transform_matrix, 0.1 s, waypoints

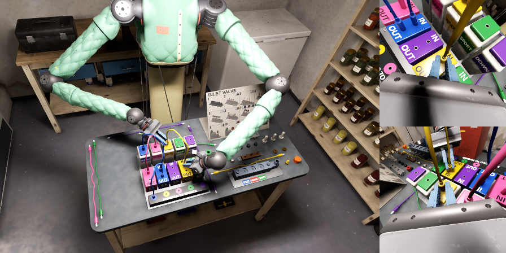R 632 -58 146, 51 74 -44, 83 -56 2, 13. L 738 40 87, -40 -61 -69, -83 56 -2, 13. Base. Camera 1426 -118 1210, -64 14 -76, 13 99 8
right matrix: 0.236 0.826 0.513 0.632 0.370 -0.564 0.738 -0.058 0.898 0.016 -0.439 0.146; gripper: 0.013
left matrix: -0.398 -0.825 -0.400 0.738 -0.559 0.564 -0.608 0.040 0.727 -0.018 -0.686 0.087; gripper: 0.013
base: 0.000 0.000 0.000

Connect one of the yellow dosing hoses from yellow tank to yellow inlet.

right matrix: 0.262 0.826 0.499 0.631 0.392 -0.564 0.727 -0.058 0.882 0.005 -0.471 0.131; gripper: 0.000
left matrix: -0.402 -0.825 -0.398 0.737 -0.570 0.566 -0.596 0.039 0.717 -0.013 -0.697 0.073; gripper: 0.000
base: 0.000 0.001 0.000
